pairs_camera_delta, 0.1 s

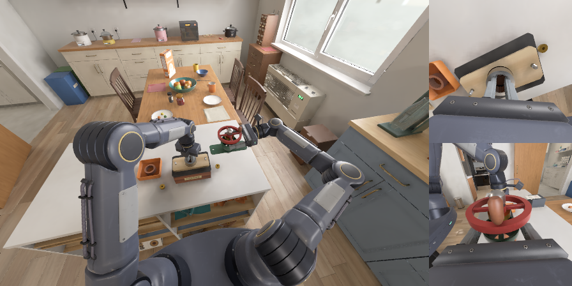R 72 -13 692, -96 28 3, -18 -72 67, 79. L -125 86 745, -1 68 74, 95 24 -22, 17. Base. Camera 721, 0 -68 -73

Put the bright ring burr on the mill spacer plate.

R: position x=+0 y=-1 z=-1 rotation rx=+0.0 ry=-0.2 rz=+0.2 grip=-19 | L: position x=+0 y=+2 z=+3 grip=+3 | base forward=+0 left=+0 turn_left=+0.0
